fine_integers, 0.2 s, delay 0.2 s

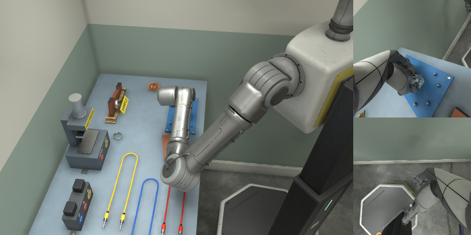R 82 -329 633, -5 72 -69, 26 -66 -70, 104, tips 9 -10 133, 25 112 135, 6 113 135, -11 113 131. L 468 247 862, 9 1 -100, -41 91 -2, 31, tips 15 -26 134, 25 -72 135, 7 -74 136, -11 -68 131. Base. Camera -371 835 1904, 58 -38 -72, -55 -83 0
8163,-32922,63263,-23141,-3349,-751,10370,876,-996,13307,2485,11232,13489,647,11274,13533,-1135,11314,13132,46786,24749,86172,-6356,29881,-90,3106,1452,-2579,13387,2520,-7220,13544,673,-7391,13572,-1111,-6751,13133,0,0,0

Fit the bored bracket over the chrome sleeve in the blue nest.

8147,-32933,63260,-23152,-3354,-755,10370,877,-993,13308,2491,11221,13493,655,11266,13535,-1140,11305,13136,45912,25854,89387,-5049,30324,-151,6242,1161,-924,13391,2523,-9071,13548,676,-9123,13578,-1113,-8816,13140,-17,10,0
